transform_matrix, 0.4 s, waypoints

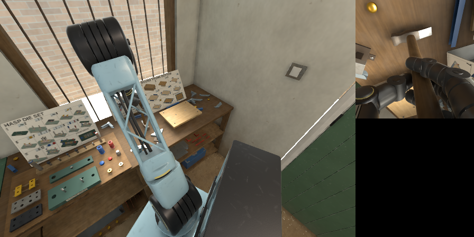R 584 -432 193, -10 -34 -93, 74 -66 16, 9, tips 0 -12 172, 30 -5 172, 0 21 178, -30 -5 172. Base. Head -61 42. Camera -19 130 817, 36 -65 -67, -88 -48 0
matrix: 0.670 0.735 -0.104 0.584 0.670 -0.659 -0.341 -0.432 -0.319 0.158 -0.934 0.193; gripper: 0.009; thumb: 0.000 -0.012 0.172; index: 0.030 -0.005 0.172; middle: 0.000 0.021 0.178; ring: -0.030 -0.005 0.172
base: 0.000 0.000 0.000
head: -1.069 0.739

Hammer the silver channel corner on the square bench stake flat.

matrix: 0.671 0.734 -0.105 0.584 0.670 -0.660 -0.340 -0.431 -0.319 0.158 -0.934 0.244; gripper: 0.000; thumb: 0.000 0.002 0.165; index: 0.030 -0.006 0.172; middle: 0.000 -0.001 0.169; ring: -0.030 -0.006 0.171
